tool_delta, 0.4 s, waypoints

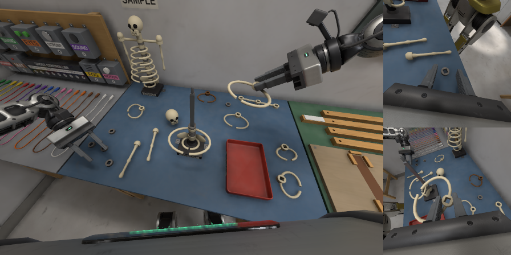R 198 218 329, -72 64 26, 34 -1 94, 26. L -330 408 200, 62 64 -45, -59 0 -81, 45. Base. Head -4 53. Camera 472, 0 80 61, 100 0 0

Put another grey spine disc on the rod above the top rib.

R597434532541500467474 L499501500500500500500 B500500500 E500500
